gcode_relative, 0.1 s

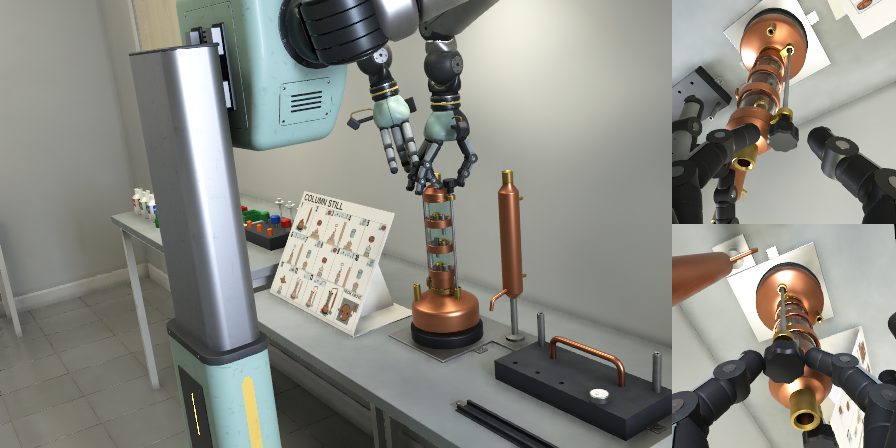R 422 -38 363, -1 1 -100, -96 29 1, 28, tips 0 -24 145, 23 77 145, 0 22 146, -23 78 145. L 399 72 395, 14 -16 -98, 62 78 -3, 33, tips 0 26 145, 23 -102 130, 0 -25 146, -23 -100 131. Base. Camera -519 -1119 674, 50 83 -26, 83 -54 -11

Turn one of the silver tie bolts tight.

T1 G91 G1 X-0.1 Y-0.6 Z0.3 A1.9 B0.2 C11.5 S30.8
T2 G91 G1 X7.1 Y-6.2 Z-4.4 A-0.2 B0.1 C-0.2 S33.8
